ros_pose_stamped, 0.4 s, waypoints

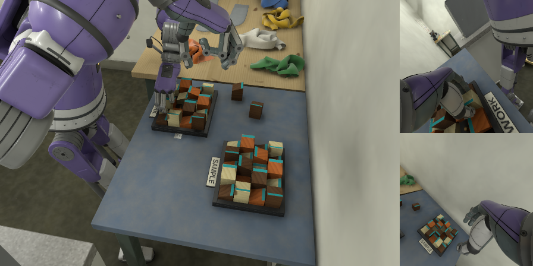R 335 -300 410, 0 0 -100, 100 0 0, 51, tips 15 14 124, 24 80 126, 6 80 125, -10 40 66. L 221 1 58, 0 -1 -100, 24 97 -1, 36, tips 15 -20 125, 24 -71 125, 7 -71 126, -10 -43 56. Base. Camera 298 -804 730, 3 70 -71, 100 -5 -1
right_pose: {position: {x: 0.3352, y: -0.3002, z: 0.4096}, orientation: {x: 0.707, y: 0.707, z: 0.002, w: 0.002}}
right_gripper: {position: 0.0511}
right_thumb: {thumb_x: 0.0147, thumb_y: 0.0138, thumb_z: 0.1242}
right_index: {index_x: 0.0236, index_y: 0.0797, index_z: 0.1256}
right_middle: {middle_x: 0.0059, middle_y: 0.0800, middle_z: 0.1251}
right_ring: {ring_x: -0.0100, ring_y: 0.0399, ring_z: 0.0662}
left_pose: {position: {x: 0.2210, y: 0.0012, z: 0.0583}, orientation: {x: -0.120, y: -0.993, z: 0.004, w: 0.000}}
left_gripper: {position: 0.0365}
left_thumb: {thumb_x: 0.0148, thumb_y: -0.0197, thumb_z: 0.1246}
left_index: {index_x: 0.0236, index_y: -0.0710, index_z: 0.1255}
left_middle: {middle_x: 0.0066, middle_y: -0.0714, middle_z: 0.1255}
left_ring: {ring_x: -0.0098, ring_y: -0.0428, ring_z: 0.0556}
base: {forward: 0.0000, left: 0.0000, turn_left: 0.000}

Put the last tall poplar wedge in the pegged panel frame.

right_pose: {position: {x: 0.3350, y: -0.3000, z: 0.4100}, orientation: {x: 0.707, y: 0.707, z: 0.002, w: 0.002}}
right_gripper: {position: 0.0510}
right_index: {index_x: 0.0235, index_y: 0.0801, index_z: 0.1256}
right_ring: {ring_x: -0.0101, ring_y: 0.0399, ring_z: 0.0655}
left_pose: {position: {x: 0.2220, y: 0.0012, z: 0.0775}, orientation: {x: -0.120, y: -0.993, z: 0.004, w: 0.000}}
left_gripper: {position: 0.0447}
left_thumb: {thumb_x: 0.0148, thumb_y: -0.0164, thumb_z: 0.1245}
left_index: {index_x: 0.0236, index_y: -0.0750, index_z: 0.1254}
left_middle: {middle_x: 0.0066, middle_y: -0.0753, middle_z: 0.1255}
left_ring: {ring_x: -0.0099, ring_y: -0.0418, ring_z: 0.0596}
base: {forward: -0.0002, left: -0.0001, turn_left: 0.000}
